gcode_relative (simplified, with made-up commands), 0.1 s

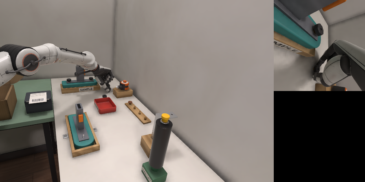R 894 362 21, 36 -37 -86, 72 69 0, 10, tips 22 44 176, 22 88 178, 9 62 100, -14 57 89, -30 57 79. Base. Camera 252 -506 494, 68 62 -40, 70 -71 10

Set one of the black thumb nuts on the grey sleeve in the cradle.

G91 G1 X0.1 Y0.2 Z4.0 A0.0 B0.0 C0.0 S0.0
M100 (middle) 0.1 0.0 -1.7
M100 (ring) 0.0 0.5 -1.2
M100 (little) -0.1 0.6 -1.6
